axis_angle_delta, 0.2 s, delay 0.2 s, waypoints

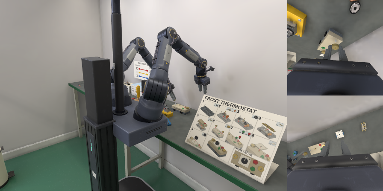R 589 -137 213, 34 4 -94, -23 -96 -13, 37. L 567 110 94, 25 -43 -87, 86 51 0, 22. Base. Camera -572 -877 612, 60 73 -31, 77 -64 0

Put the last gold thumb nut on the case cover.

right position: -0.1 0.0 0.0; rotation: -0.27 0.91 -0.31 0.2; gripper: 3.6
left position: 0.1 0.1 -1.0; rotation: 0.01 -0.70 0.72 0.3; gripper: 1.6
base: 0.0 0.1 0.0
